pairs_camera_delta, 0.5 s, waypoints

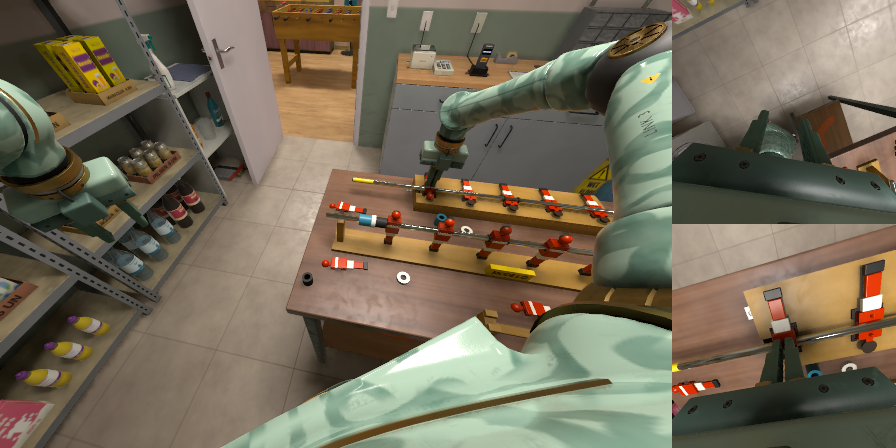R 291 -129 686, 0 63 78, 98 16 -13, 5. L -375 5 395, -13 51 85, 74 -52 42, 42. Base. Head -23 50. Camera 521, 0 -64 -77

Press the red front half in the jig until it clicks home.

R: position x=+1 y=-2 z=-1 rotation rx=-0.6 ry=-0.2 rz=+0.2 grip=+3 | L: position x=+0 y=-1 z=+1 rotation rx=+0.1 ry=+0.1 rz=-0.3 grip=+1 | base forward=+0 left=+1 turn_left=+0.0
